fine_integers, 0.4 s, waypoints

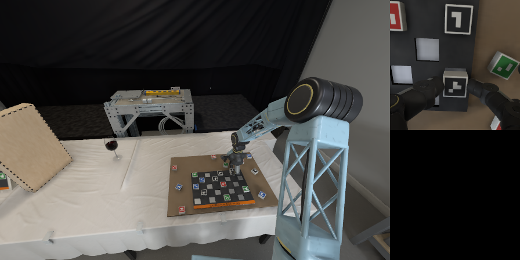R 677 -1 800, 0 0 -100, 99 17 0, 28, tips 0 -27 175, 30 95 176, 0 25 178, -30 95 176. Base. Head 5 35. Camera 28 210 1583, 81 6 -58, 8 -100 0
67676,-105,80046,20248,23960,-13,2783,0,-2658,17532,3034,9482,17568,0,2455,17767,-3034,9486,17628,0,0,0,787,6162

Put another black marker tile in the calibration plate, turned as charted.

67664,-159,78872,20221,23943,10,1312,0,-1030,16971,3034,9444,17585,0,-107,16786,-3034,9476,17636,1,1,1,788,6162
